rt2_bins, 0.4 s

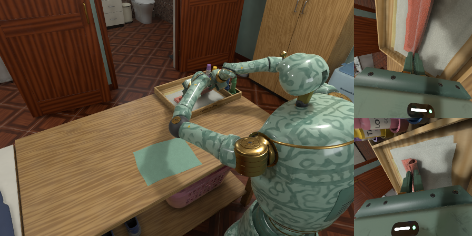R 723 -101 72, 60 0 -80, -80 0 -60, 7. L 719 88 73, 61 0 -79, -79 0 -61, 5. Base. Camera -143 691 795, 65 -41 -64, -54 -84 0

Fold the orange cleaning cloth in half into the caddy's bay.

0 111 128 118 127 137 128 239 111 128 118 127 136 129 246 128 128 128
